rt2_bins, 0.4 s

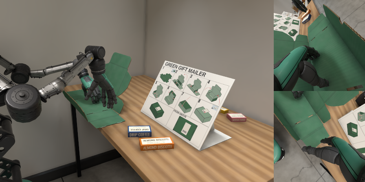R 473 -291 908, -44 -17 -88, 83 30 -47, 62, tips 70 43 114, 22 115 120, 4 125 121, -15 124 116, -36 117 93. L 565 40 797, 12 0 -99, -14 99 -1, 81, tips 14 2 124, 19 -93 125, 4 -94 126, -13 -95 122, -28 -96 107. Base. Camera 159 -1134 1265, 50 80 -32, 85 -53 1

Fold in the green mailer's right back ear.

0 128 128 128 128 128 128 0 107 112 128 128 126 129 128 124 129 129 123 130 131 123 132 128 128 128 128 128 128 49 128 128 128 128 128 128 128 128 128 128 128 128 128 128 128 128 128 128
